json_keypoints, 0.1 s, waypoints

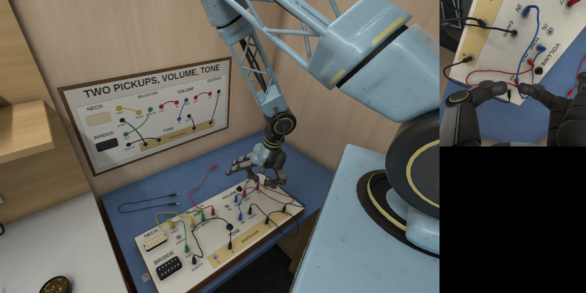R 386 -270 110, 7 1 -100, 99 12 8, 20, tips 0 -23 158, 30 124 157, 0 20 160, -30 125 157. Base. Camera 182 341 724, 44 -68 -59, -84 -55 2
{"arm": {"points": [376.8, -271.4, 229.4, 366.2, -272.7, 108.3, 405.4, -267.9, 111.3], "thumb": [0.0, -22.5, 157.8], "index": [30.3, 124.2, 156.7], "middle": [0.0, 20.4, 159.8], "ring": [-30.3, 125.0, 156.5]}, "base": [0.0, 0.0, 0.000]}

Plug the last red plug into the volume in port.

{"arm": {"points": [376.9, -271.5, 238.3, 366.2, -272.7, 117.2, 405.2, -267.9, 120.1], "thumb": [0.0, -22.4, 157.8], "index": [30.3, 124.3, 156.6], "middle": [0.0, 20.3, 159.6], "ring": [-30.3, 124.8, 156.4]}, "base": [0.2, 0.0, 0.001]}
